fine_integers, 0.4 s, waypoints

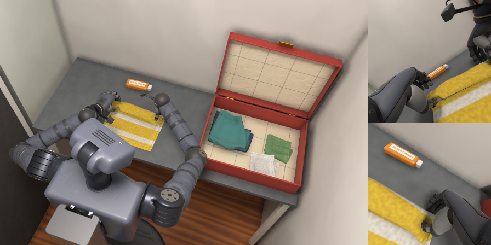R 625 9 22, -24 13 -96, 97 -4 -24, 39, tips 15 20 124, 21 74 125, 4 74 125, -12 74 122, -27 76 109. L 578 217 71, 46 -14 -87, -88 3 -47, 31, tips 15 -24 124, 21 -70 125, 4 -70 125, -12 -70 122, -27 -72 110. Base. Camera -316 -332 1484, 54 12 -83, 31 -95 7
62538,912,2192,-20957,-19706,1181,3860,1476,2009,12445,2122,7367,12488,383,7369,12511,-1250,7430,12187,-2741,7603,10943,57807,21725,7056,-19250,20636,-6331,3058,1512,-2437,12389,2100,-7021,12507,390,-6969,12517,-1206,-7033,12206,-2742,-7238,10962,0,0,0

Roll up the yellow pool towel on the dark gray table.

62612,875,2090,-20984,-19706,1146,3824,1587,2061,12433,2119,7374,12485,387,7382,12512,-1247,7437,12184,-2735,7622,10942,59072,21720,7656,-20957,22060,-3841,3062,1524,-2415,12392,2097,-7026,12505,394,-6948,12516,-1203,-7038,12203,-2738,-7255,10962,-5,1,-3
